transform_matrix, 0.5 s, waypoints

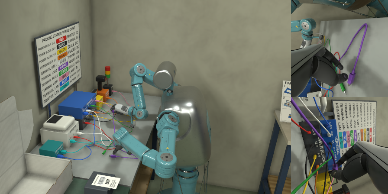R 521 -84 95, 67 -56 -49, 71 28 64, 5, tips 14 33 124, 16 60 126, 7 45 65. L 397 284 35, 50 -10 -86, 19 98 0, 6, tips 15 -32 124, 16 -62 126, 7 -44 74. Base. Camera -2 1637 974, 16 -90 -40, -98 -19 4
right matrix: 0.222 0.712 0.666 0.521 0.777 0.284 -0.562 -0.084 -0.589 0.642 -0.490 0.095; gripper: 0.005; thumb: 0.014 0.033 0.124; index: 0.016 0.060 0.126; middle: 0.007 0.045 0.065
left matrix: -0.847 0.193 0.495 0.397 0.167 0.981 -0.098 0.284 -0.505 0.000 -0.863 0.035; gripper: 0.006; thumb: 0.015 -0.032 0.124; index: 0.016 -0.062 0.126; middle: 0.007 -0.044 0.074
base: 0.000 0.000 0.000

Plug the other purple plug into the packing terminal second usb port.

right matrix: 0.221 0.712 0.666 0.522 0.777 0.284 -0.562 -0.084 -0.589 0.642 -0.491 0.095; gripper: 0.000; thumb: 0.015 0.041 0.122; index: 0.016 0.053 0.123
left matrix: -0.874 0.212 0.437 0.397 0.192 0.977 -0.091 0.286 -0.446 0.005 -0.895 0.026; index: 0.015 -0.061 0.126
